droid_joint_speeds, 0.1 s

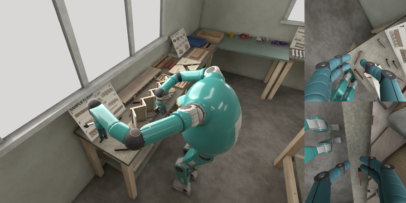R joints 72 30 -68 110 65 -102 91, 351 -37 58, 0 -12 -99, 100 0 0, 22, tips 0 -21 146, 12 19 146, -12 19 147. L joints 77 91 -59 88 -81 92 -20, 466 474 252, -1 1 -100, 80 -60 -1, 22, tips 0 20 145, 12 -19 146, -12 -19 146. Torso joints 463. Base. Camera -123 866 1064, 40 -65 -65, -86 -52 -1

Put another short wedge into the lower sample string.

[0.19, 0.02, -0.35, 0.18, -0.31, 0.16, 0.34, 0.82, 0.000, 0.000, 0.000, 0.000, 0.000, 0.000, 0.000, 0.000, 0.000, -0.01, -0.01, -0.01, 0.00, 0.00, -0.01, 0.00, 0.82, 0.000, 0.000, 0.000, 0.000, 0.000, 0.000, 0.000, 0.000, 0.000, 0.003, 0.000, 0.000, 0.00]
